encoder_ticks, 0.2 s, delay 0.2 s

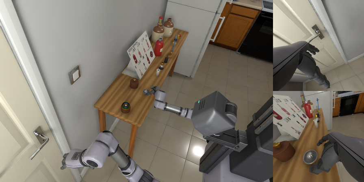R joints 1 44 94 -5 -76 134, 484 -650 819, 66 -20 -73, -35 -93 -7, 50, tips 15 2 124, 24 91 126, 5 43 74, -11 40 66, -27 38 59. L joints 58 -19 89 -19 -110 0, 628 148 1061, 0 0 -100, -100 0 0, 96, tips 15 12 123, 26 -105 124, 5 -106 125, -16 -106 122, -40 -102 103. Torso joints 416. Base. Camera 352 398 1892, 16 -68 -72, -94 -32 9
2058,2551,3118,1995,1180,3578,50,15,2,124,24,91,126,5,43,74,-11,40,66,-27,38,59,2710,1833,3062,1834,793,2051,96,15,12,123,26,-105,124,5,-106,125,-16,-106,122,-40,-102,103,416,0,0,2048

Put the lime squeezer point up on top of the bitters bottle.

2145,2481,2988,1936,1252,3530,44,15,4,124,24,87,126,5,43,74,-11,40,66,-27,38,59,2710,1833,3062,1835,793,2052,96,15,12,123,26,-105,124,5,-106,125,-16,-106,122,-40,-102,103,416,0,0,2048
